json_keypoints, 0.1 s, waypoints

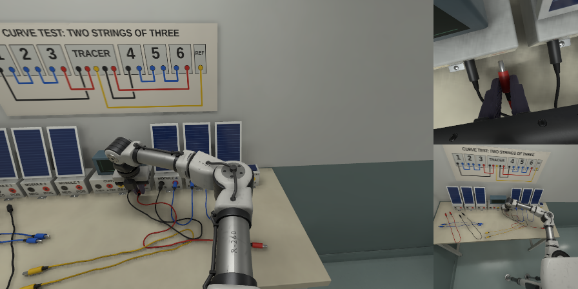R 807 296 50, 26 3 -97, 7 -100 -1, 14. Base. Head 0 30. Camera 261 0 568, 87 0 -50, 0 -100 0
{"arm": {"points": [776.2, 292.8, 165.5, 805.7, 312.8, 49.7, 808.1, 279.1, 49.4]}, "base": [0.0, 0.0, 0.000], "head": [0.000, 0.523]}

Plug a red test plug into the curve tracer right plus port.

{"arm": {"points": [777.8, 293.5, 163.4, 808.2, 306.0, 47.6, 809.6, 286.0, 47.5]}, "head": [0.002, 0.524]}
